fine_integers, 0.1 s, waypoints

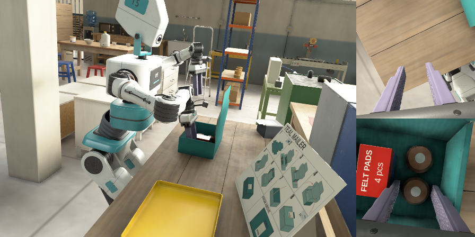R 383 -125 21, 25 -2 -97, -10 -100 0, 61. L 332 289 182, 16 -6 -99, -35 -94 0, 40. Base. Camera 512 -1401 579, -16 94 -32, 98 20 9
38260,-12524,2142,31031,-1524,4015,6146,33236,28915,18174,30519,-5468,2556,3975,0,0,0

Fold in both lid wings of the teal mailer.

38267,-12525,2337,31035,-1553,4027,6146,33212,28897,18187,30514,-5387,2558,3975,-17,-5,-2
